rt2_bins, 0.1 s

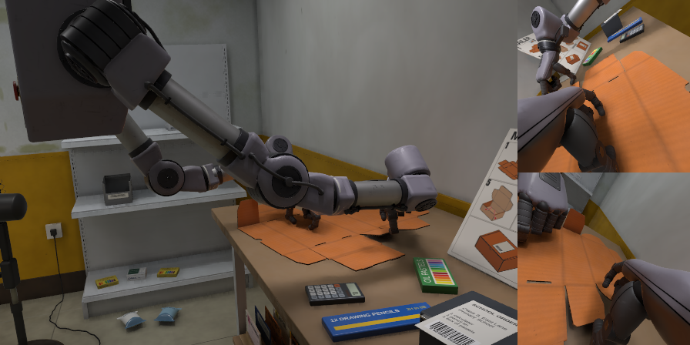R 667 -164 25, 9 12 -99, 59 80 15, 34, tips 14 12 111, 24 80 112, 5 44 75, -11 40 67, -27 37 60. L 528 6 4, 0 -1 -100, -28 96 -1, 34, tips 16 -12 111, 24 -79 112, 5 -44 75, -11 -40 66, -27 -37 60. Base. Camera -65 -916 387, 44 87 -21, 89 -46 -5

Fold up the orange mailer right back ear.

0 128 131 134 128 128 128 174 128 128 128 128 128 128 128 128 128 128 128 128 128 128 128 128 128 128 128 128 128 167 128 128 128 128 128 128 128 128 128 128 128 128 128 128 128 128 128 128
